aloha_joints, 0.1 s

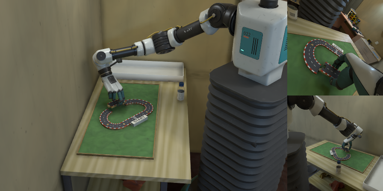R joints 16 54 60 87 -99 -113, 326 -534 737, 1 1 -100, 1 100 1, 32, tips 15 24 124, 23 71 125, 7 71 125, -10 43 56, -22 42 51. Torso joints 313. Base. Camera 1141 624 1636, -55 -65 -52, -76 65 1
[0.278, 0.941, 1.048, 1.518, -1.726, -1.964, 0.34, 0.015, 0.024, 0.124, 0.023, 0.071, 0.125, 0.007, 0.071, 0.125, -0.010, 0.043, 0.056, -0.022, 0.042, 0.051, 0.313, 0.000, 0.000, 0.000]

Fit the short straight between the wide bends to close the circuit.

[0.334, 0.897, 0.983, 1.427, -1.779, -2.053, 0.19, 0.018, 0.041, 0.120, 0.023, 0.062, 0.123, 0.006, 0.062, 0.122, -0.010, 0.043, 0.056, -0.022, 0.042, 0.051, 0.313, 0.000, 0.000, 0.000]
